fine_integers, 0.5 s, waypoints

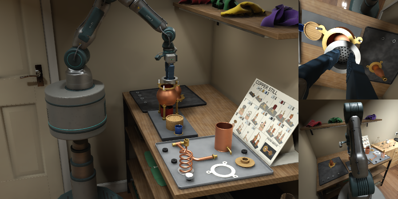R 522 -162 234, 1 0 -100, 5 100 1, 24. Base. Camera -51 -1941 825, 23 90 -36, 97 -25 -2
52178,-16220,23394,860,31298,77,2444,0,0,0

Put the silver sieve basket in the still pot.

51455,-16868,23107,860,31296,75,2743,1,0,0
